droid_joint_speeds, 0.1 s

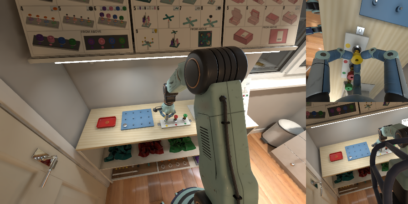R joints 15 26 106 3 41 17, 458 -121 65, 1 0 -100, 82 -57 1, 22, tips 0 -19 132, 17 8 132, -16 9 132. Torso joints 288. Base. Head -25 42. Camera 48 175 666, 67 -31 -67, -42 -91 0

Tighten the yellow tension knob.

[0.00, -0.02, 0.03, 0.00, -0.04, 1.88, 0.95, 0.000, 0.000, 0.000, 0.000, 0.000, 0.000, 0.000, 0.000, 0.000, 0.000, 0.000, 0.000, 0.00, 0.00, 0.00]
